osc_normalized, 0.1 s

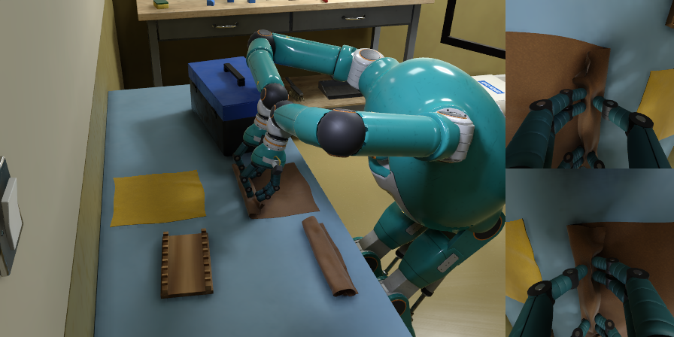R 499 -70 25, 32 0 -95, -95 1 -32, 6, tips 0 -12 143, 12 11 145, -12 11 145. L 501 47 25, 33 0 -94, 94 -1 33, 9, tips 0 13 143, 12 -13 145, -12 -13 145. Base. Camera 745 1181 788, -18 -84 -51, -98 21 0

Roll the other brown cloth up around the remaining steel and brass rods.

[-0.011, 0.000, 0.000, 0.000, -0.020, 0.001, 1.00, 0.000, 0.006, 0.000, 0.000, 0.000, 0.000, 0.000, -0.008, -0.003, -0.012, 0.002, 0.000, 0.001, -0.013, -0.001, 0.99, 0.000, -0.006, 0.001, 0.000, 0.000, 0.000, 0.000, 0.000, 0.000, 0.000, 0.000, 0.000]
